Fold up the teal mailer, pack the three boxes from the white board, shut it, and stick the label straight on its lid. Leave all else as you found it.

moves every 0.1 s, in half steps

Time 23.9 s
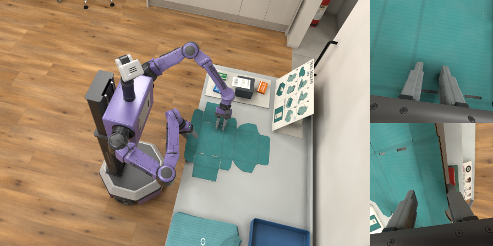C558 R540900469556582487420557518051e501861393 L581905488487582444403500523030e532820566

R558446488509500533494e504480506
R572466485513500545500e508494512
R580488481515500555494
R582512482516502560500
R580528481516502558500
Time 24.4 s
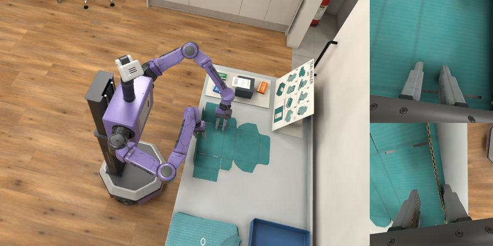C558 R552894467528596493407529520041e503859396 L581905488488582444402501522030e532821566

R568544483514502548500
R554550487512500537500e517530539
R538546489507500522500
R526536493
hold
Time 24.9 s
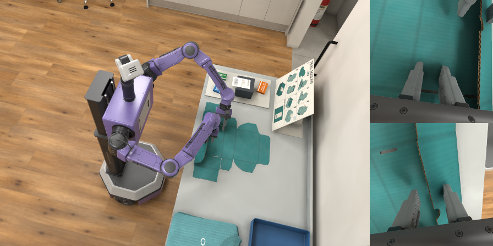C558 R561900465503600500402503522041e506862403 L581905488488582444403501522030e532820566

R510522497498502499505 L498514499501500503500
R494512500497502501500 L498514499
R474504505499502502508
R455502511500500504500
R446502513500500504500e492498482
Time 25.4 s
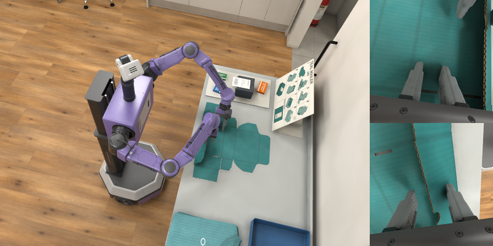C558 R559901466502600500403502522051e506862402 L581905488488582444403500522030e532820566

R432504517e488500476
R425508518e488500476
R439506515e490500481
R462504509499500502460
R484502502499500502460
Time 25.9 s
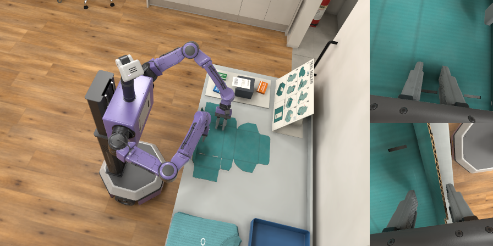C558 R547902468501600500403501522043e504862398 L581905488488582444402500522030e532820566

R496502500499500502460
R501502498500500500488
R500502500
hold
hold
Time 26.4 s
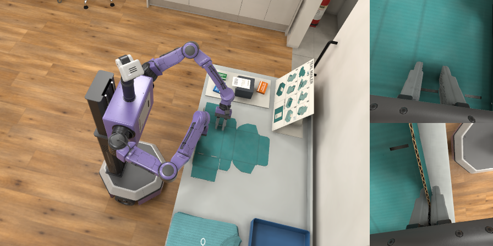C558 R546902468501600500403501522007e504862397 L580905488487582444403500522031e532820566

L498486506499500502497
L492460516495498502485
L479430543483498504500
L465410570474498507492
R498502499 L450406592465500508500
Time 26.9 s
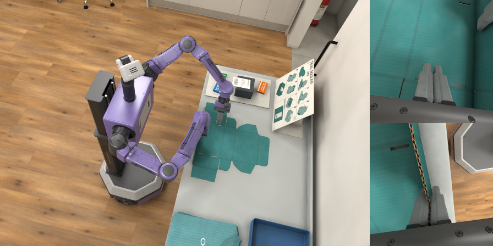C558 R546902468501600500402501522007e504862397 L578897493487578438402500521005e527817574

L437412602464500510495e422520654
L420426602467502509500
L403448596474502507500
L389484582
L387522562
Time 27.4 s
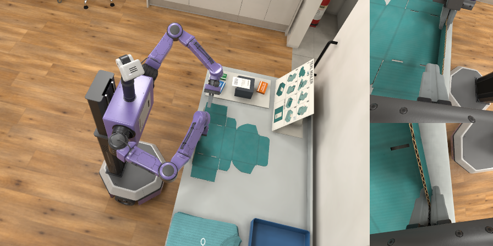C558 R546902468501600500403501522007e503862397 L560884514484562423402501521000e509822603

L410568534e449550562
L448596508
L511584494
L563554486
L586522466
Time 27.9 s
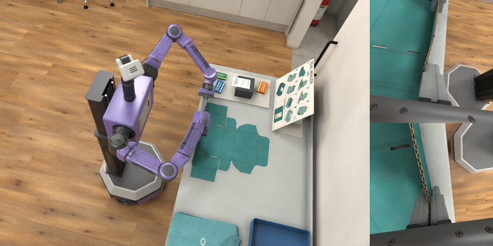C558 R546902468501600500403500523007e503862397 L557898515483562423402500522000e507829608

L579508445
L554502420
L531500409
L503500407
L483500414
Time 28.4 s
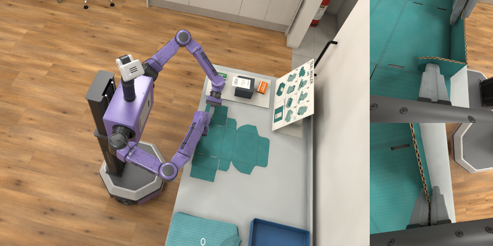C558 R546902468500600500403500523007e504861397 L566898500482562424402499522000e521826595

L461500427
L451498443e505492487
L450500462e498494499
L457500477
L472500489
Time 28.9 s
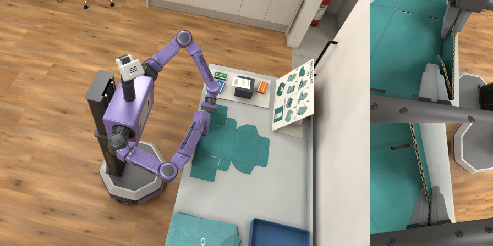C558 R546902468501600500403501523007e503861397 L558898491483562423402500522000e522824591

L490500498
L522500510
L548500527
L559500546
L556500562
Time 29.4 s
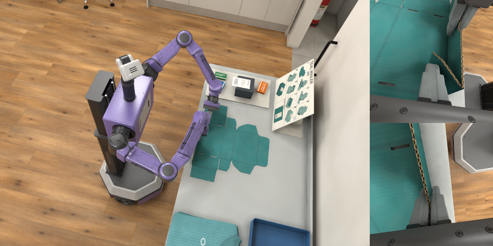C558 R546902468501600500403501523007e503861397 L562898494483562423402500522000e522825592

L539500577
L532500585
L554496576510500497500
L585492563519500495500
L616490549526500493500e535484441
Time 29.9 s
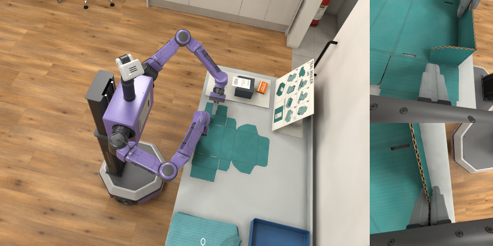C558 R546902468501600500403501523007e503862397 L572898509484565425402500521000e520826595

L629488538528500494500e548490424
R501494498504498500500 L635490532526500495500e555506418
R501486496511500498500 L632496529524500494500
R500476494519500496500 L615510518531500492500
R498472493521500495500 L593522503538500491500
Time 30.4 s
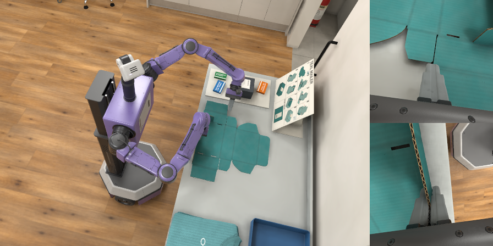C558 R546900468501600504402500522007e502862396 L597897517486577438402499522000e531827580

R498472493521500495500 L554524478531500491500
R497476492519500496500 L520518452
R498484495 L496506432
L485494426
R499502502500500500500 L487476444498500499500
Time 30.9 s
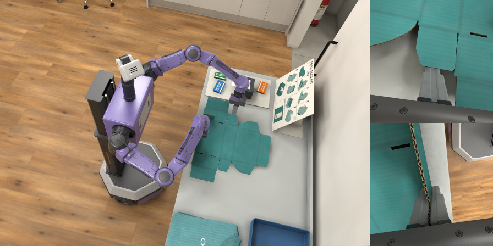C558 R546896466503599514403500523007e499863391 L602899507489586450402500522000e535826567

R502508505496498500500 L490464464493500502500
R502516507491496501500 L492462471488500504500
R503520510486496503500e518498526 L490470464483500504500
R501524509483498504500 L487486446483500504500
R500524504483498504500 L483504427483500504500
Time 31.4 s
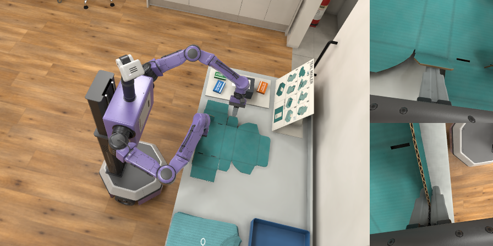C558 R546899468502600507403500523007e501863394 L601894499487581443402500522000e535825565

R499520504486500503500 L478522412486500503500
R499514502489498502500 L476536405489500502500
R501508503 L479544415491500501500
L482544429
L487538450
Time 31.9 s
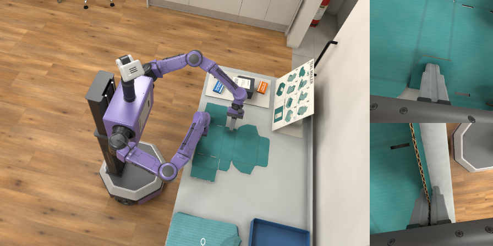C558 R546902468501600501403501523007e503862397 L597901483486577438402500522000e537829559

L491530467
L496520483
L498510495
L503490514
L509470533e494490526
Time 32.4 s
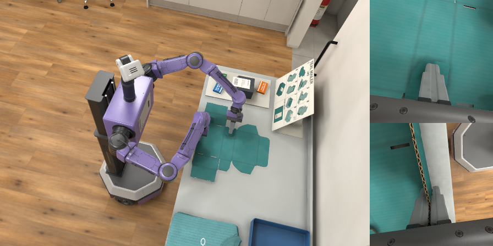C558 R546902468501600501403501522007e503862397 L596903480486577437402500522000e538831557

L516458560e491486541
R497502501497500501500 L519458580e490488550
L522474594e491496552
L523492592e493504547
L517502568e496508533
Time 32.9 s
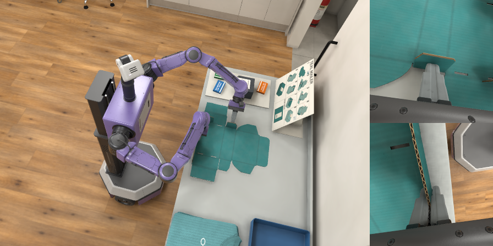C558 R546902468501600501403501523007e503862397 L599897495486577437402500522000e536829566

hold
R501502498
hold
hold
hold
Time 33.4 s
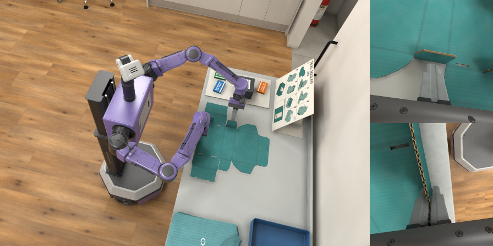C558 R546902468501600501403501522007e503862397 L601898499486577437402500522000e536830568

L496470500
L487442501502500501500
L459416501504500500500
L425414501507500498510
L389436498511500498509
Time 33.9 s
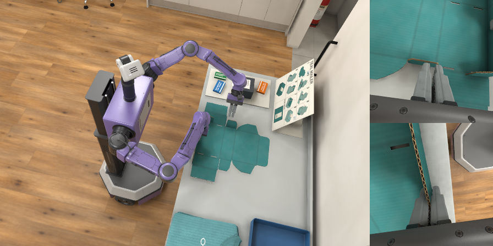C558 R546902468501600501403501522007e503862397 L594886499487578439402500522010e531822571

L363464495514500497511e422416552
L348488495516500498500e418422546
L342502493518500498521e417430537
L343518491518500498500e423438522
L351536486516500498516e438448506
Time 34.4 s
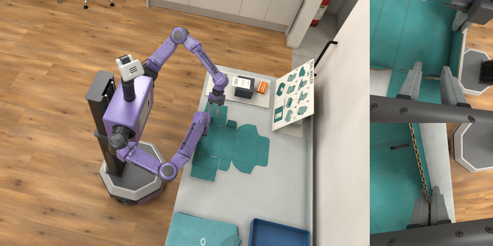C558 R546902468501600501403501522007e503862397 L568883498489584447402500521033e516806579

L385564471511502498500e474468484
L423586460e512490462
L458590454e536508452
L480580458502500501500e541516456
L489552472
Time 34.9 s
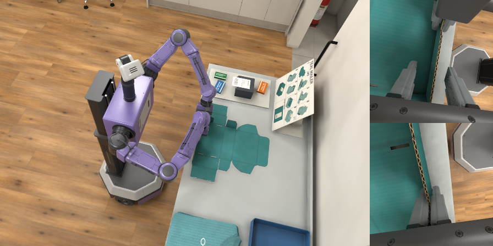C558 R546902468501600501403500522007e503861397 L552898490489587451402500522049e516804573

L495526485500500500460
L498508495500500500460
L500502500500500500460
L500500500500500500489
R500502500497500501528
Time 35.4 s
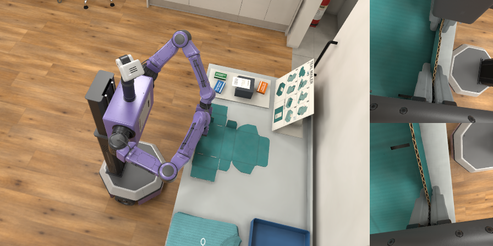C558 R546902468501600501403500523007e503862397 L551901489489587452403500522007e518805571

hold
hold
hold
R498490499500500500500
R490450486504506500500e493470485
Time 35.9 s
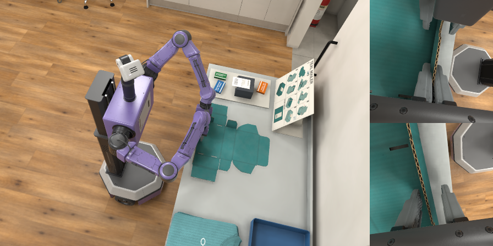C558 R546901468500600500403500523035e504861397 L551901489489587452402500522007e518805571

R484406470509516499489e481446467
R471400453520542499500e457450434
R462420443530566499481e435472413
R457456439542586503500e411500396
R456478436546594509493e399518395
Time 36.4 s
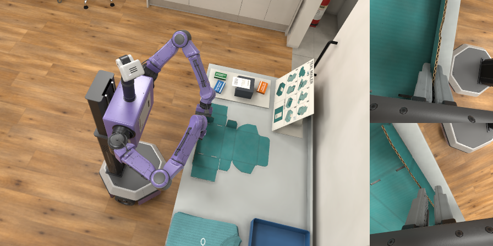C558 R540886459504599517417494555006e495855385 L551901489489587452402500522007e518805571

R457490439550596515500e387528403
R459496439552596520494e378534411
R461506440556592526500
R465514441560588529500
R473526442566580534500
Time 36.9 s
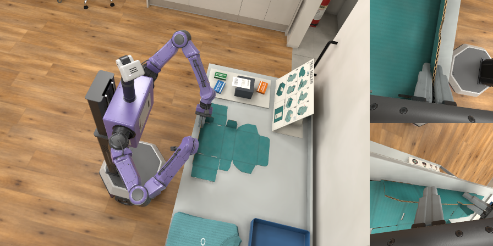C558 R534886448509589545462462584000e471861366 L551901489489587452402500522007e517805571

R480538445570574535500
R493556450569564537500
R512568453564554535500
R548556454546536526500
R581536456527520514500e531528510
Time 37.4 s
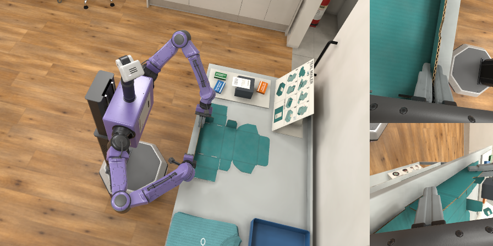C558 R535897437516564575511423563000e450865360 L551901489489587452402500522007e517805571

R600514480e574532520
R603506511e593530527 L502502501
R588502544500502500500e593526531
R571500568e584520532
R547500580
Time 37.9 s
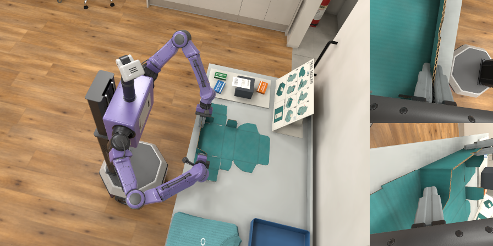C558 R552899442516562577514422560000e466871365 L551901489490587452402500521007e517804571

R525500580
R501500575
R486500570
R477500555
R476498540
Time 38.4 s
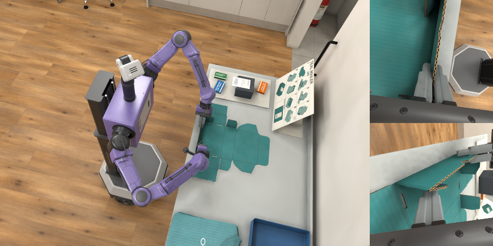C558 R552899456516562576514422561000e472872369 L551901489489587452402500522007e518805571

R483500523
R493500506e497506501
R512500481e499506502
R528500455e499508502
R527500435
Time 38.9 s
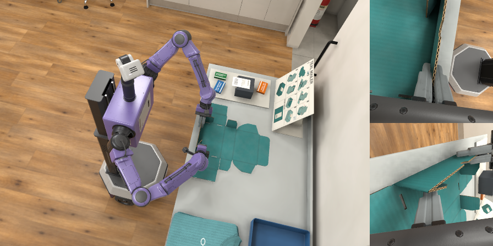C558 R553899454517562577514422561000e472872369 L551901489489587452402500522007e518804571

R517500423
R497498418
R483498416
R481498437
hold
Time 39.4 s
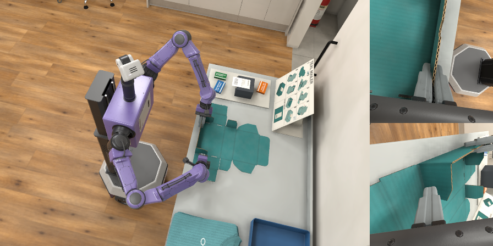C558 R552898439517562577514421560000e466870365 L551901489489587452402500522007e518804571

hold
hold
hold
hold
R513498488501518524500
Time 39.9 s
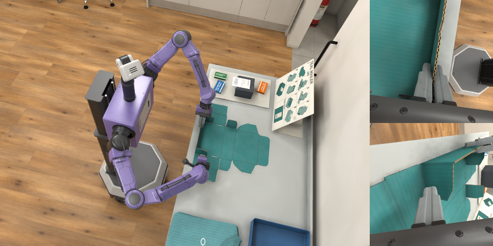C558 R552898438517562577514422561000e465870365 L551901489489587452402500522007e518804571

R524498475504538546500e519490505
R536496467503554565500e527484508
R538496463504562572500
R540494464504564572500
R540494462504566572500
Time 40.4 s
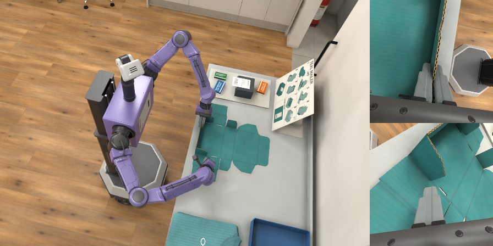C558 R558897432515568572565438544000e470867366 L551901489489587452402500522007e518804571

R540494462503568572500
R541494460503570570500
R541494460501570569500e533472515
R544494457502572567500 L500500500
R556496449502570563500 L501494503493500502500
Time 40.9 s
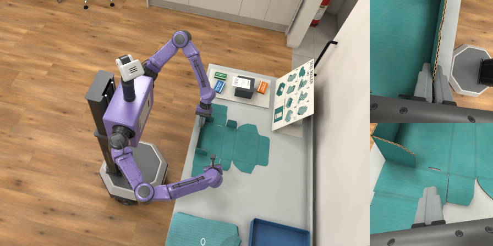C558 R567896424514574566598478504000e476860369 L551901489489587452402500522007e518804571

R572500442499566558500 L501488503488500504500
R580512441484548543500 L502480505481500504500
R580522453470528529500 L502476507479500505500
R563524488469512514500e573484560 L502478507479500505500
R543518527e553494546 L502480507483500506500
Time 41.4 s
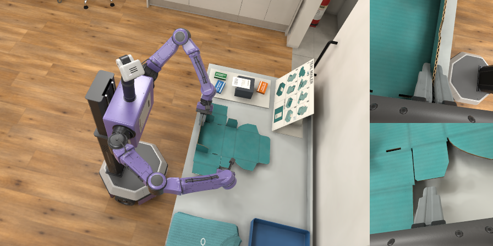C558 R581899416511584552598501478000e490854380 L552897490487580442402500522007e518808579

R527506558e531500531 L500488504488500504500
R520494570
R513476554501500498500 L500500500500498500500
R507464537507498498500 L500504496504500500500
R507462533512498496500 L497512492510502497500
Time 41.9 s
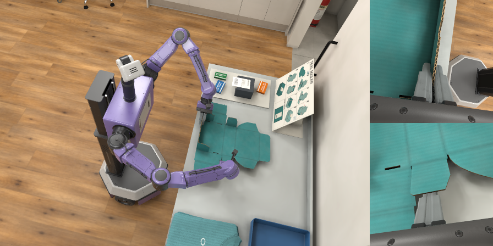C558 R584896426511585551598500478000e495853385 L552897490487579441402500521007e517810582

R507472537517498496500 L497516490514502497500
R513488556519500496500 L497520492517502496500
R517504573519500496500e515520516 L498520495519502496500
R520522589514500497500e521528523 L499518497517502496500
R522536594512500496500 L499514497
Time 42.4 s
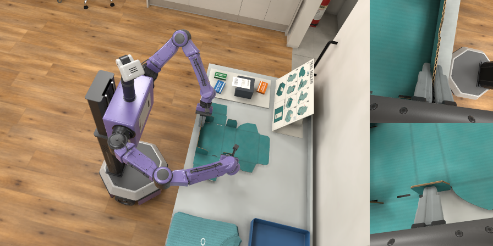C558 R587895436513579560598500478000e497855387 L551900489489585449402500521007e517805573

R521544585 L499508497507502498500
R516544570
R513538550
R507532533
hold
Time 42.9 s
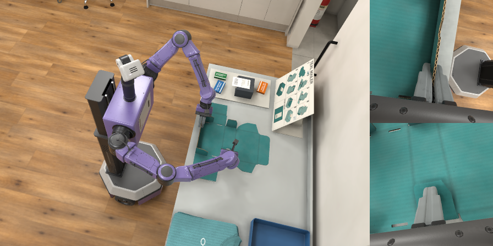C558 R590903450514577562598500478000e501859393 L551901489489586451402500521007e518805571

R500508504
R497488486
R493470467
R487458439e479488471
R481458420500500500540
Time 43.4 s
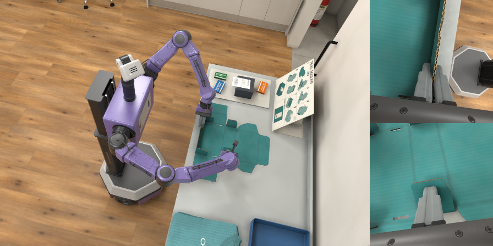C558 R589899445514577563598500478000e500858391 L551901489489586451402500521007e518805571

R477474408
R477486410503500499540
R480474441523500496540
R485458477545500489540e469530464
R493470502561500487525e473554475
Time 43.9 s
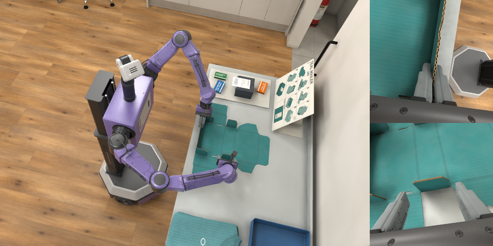C558 R585894433516567572598500478093e494858383 L551901489489586451402500521007e518805571

R501500515564500484500e481576488
R511534545554500487500e496578509 L500502500
R517552573538500491500e510568525
R511544571521500495500
R500526549511500498500
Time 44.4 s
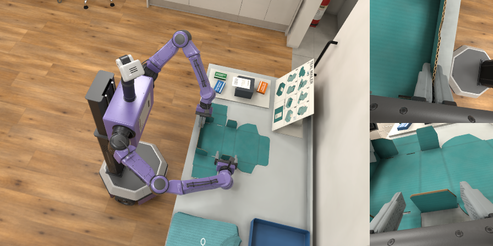C558 R587899442519542589598500479094e493871384 L551901489489586451402500522007e518805571

R485502522
R472486511507500498500
R465468508510500497500
R459454508514500497500
R451448511517500496500
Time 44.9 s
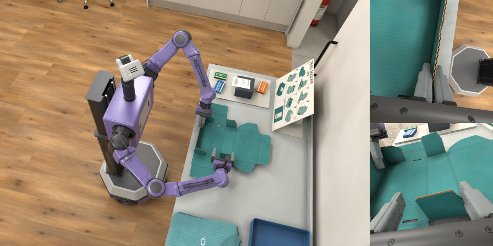C558 R581895445520536591598500478094e488872380 L551901489488586451403499524007e518805571

R444450513519500496500e449508461
R437458514519498496500e443514463
R432466515519498496493
R433482517
R437494519509498499492
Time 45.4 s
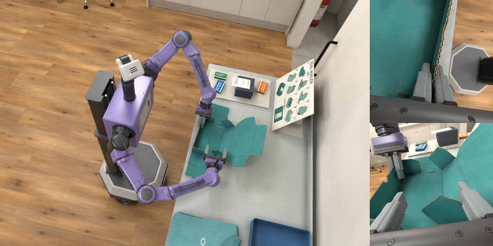C558 R571888446522526594597500478088e478874372 L551901489487587452403499525009e518805571

R447502516
R455510513502498501494
R467514509
R476518506499498504491
R485520507
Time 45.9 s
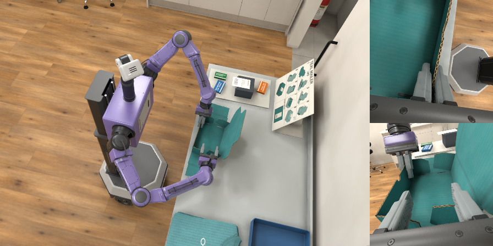C558 R562888449522524595598498478067e471874369 L550901489487587452403499524009e518805571

R488518508500498504490
R496516511
R499512513
hold
R504510506
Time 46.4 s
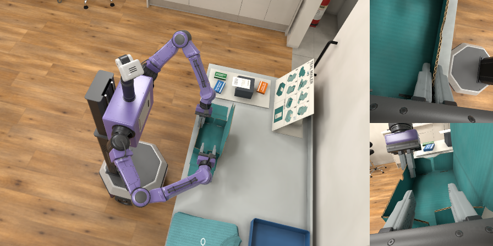C558 R560889451521524595598499479057e471874369 L550901489488587452403499524008e518805571

hold
hold
hold
hold
L504500500498496499519
hold
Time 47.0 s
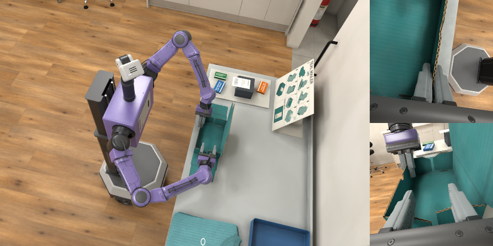C558 R561889451521524595598500479057e471874369 L551901489488587452403499523007e518805571

hold
hold
L502498501
L503468508
L507430515501502498500
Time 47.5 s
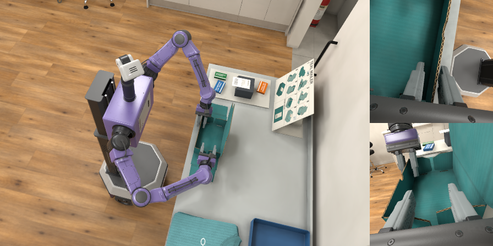C558 R561889451521524595598500479057e471874369 L551900489489587451402500522026e517804571

L517410524505522487500
L530414529513548473503e468482516
L543442527520578458500e494496500
L553472524525598452507
L556492521527610451500
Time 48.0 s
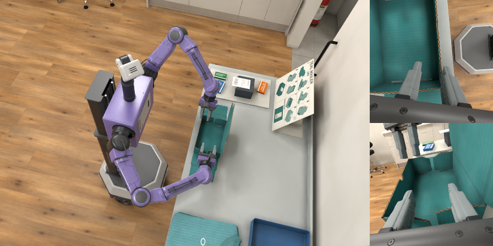C558 R561889451521524595598500479057e471874369 L557886494491592462417514553034e513801573

L559504520530616456504
L559506520530620460500e539522466
L559506520532622467504e541526464
L556520517532616474500e544532463
L551542513531608480500e546536458
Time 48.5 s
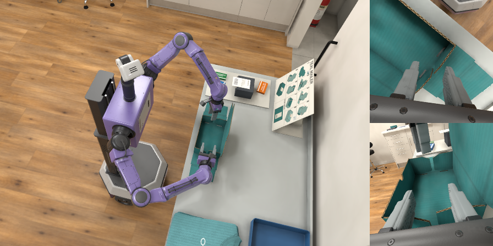C558 R561889451521524595598500479057e471874369 L568887498497599488486511598042e520806567

L535570505524578488500e545540461
L520590499515546493500e540538468
L507590494
L501580496
L499554497500502500500
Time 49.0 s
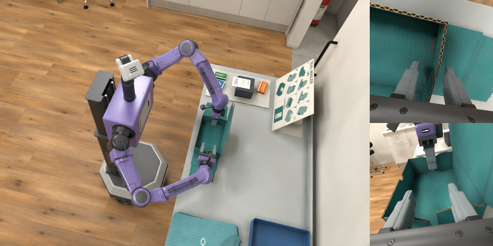C558 R561889451521524595598500479057e471874369 L572901499500600500521500598042e528813560

L500530500500500500460
L500512500500500500460
L500504500500500500475
hold
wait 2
R501488503
